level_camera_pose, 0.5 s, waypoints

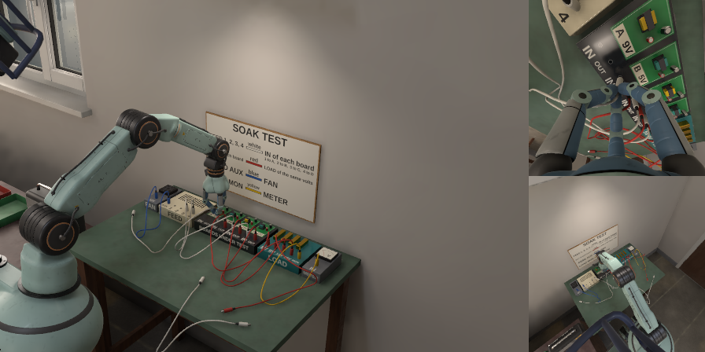R -142 1032 1762, 1 100 0, 100 -1 -9, 1, tips 0 -7 146, 9 5 148, -7 3 146. Base. Camera 1131, 1 45 89, 100 -3 0
R465758691501600500600499491001t500500500i500500500m500500500 B500500500

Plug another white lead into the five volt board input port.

R465760690501600500600499491000t500504498i491496496m511498495
